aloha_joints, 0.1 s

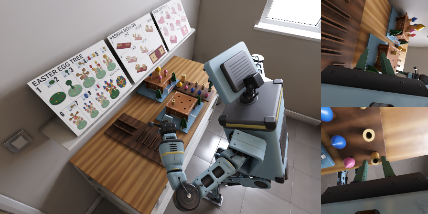R joints 131 82 -101 124 -88 90 -138, 391 -390 912, -1 0 -100, 1 -100 0, 36. L joints 116 72 -77 125 91 -50 66, 510 219 1022, 50 -56 -66, 1 -75 66, 33. Torso joints 379. Base. Camera 180 771 1858, 36 -57 -74, -86 -51 -1
[2.023, 1.259, -1.341, 2.176, 1.584, -0.875, 1.158, 0.30, 2.281, 1.423, -1.754, 2.173, -1.530, 1.572, -2.403, 0.32, 0.379, 0.000, 0.000, 0.000]

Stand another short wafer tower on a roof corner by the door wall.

[2.023, 1.259, -1.341, 2.176, 1.585, -0.874, 1.158, 0.30, 2.239, 1.430, -1.771, 2.171, -1.567, 1.525, -2.415, 0.32, 0.379, 0.000, 0.000, 0.000]
